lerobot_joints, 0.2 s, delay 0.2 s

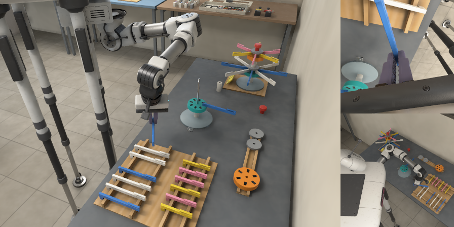R joints 29 104 94 106 70 94 -31, 318 -429 934, 5 23 -97, -98 21 0, 7. Torso joints 627. Base. Camera 187 -1162 1538, 21 76 -61, 96 -27 -1
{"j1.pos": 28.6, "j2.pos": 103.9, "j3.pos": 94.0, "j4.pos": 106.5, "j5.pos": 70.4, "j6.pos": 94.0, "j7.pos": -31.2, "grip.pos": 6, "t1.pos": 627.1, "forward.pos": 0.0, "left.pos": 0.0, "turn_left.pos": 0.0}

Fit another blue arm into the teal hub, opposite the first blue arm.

{"j1.pos": 12.9, "j2.pos": 104.9, "j3.pos": 88.5, "j4.pos": 120.4, "j5.pos": 79.7, "j6.pos": 97.0, "j7.pos": 13.7, "grip.pos": 0, "t1.pos": 627.1, "forward.pos": 0.0, "left.pos": -0.2, "turn_left.pos": 0.0}
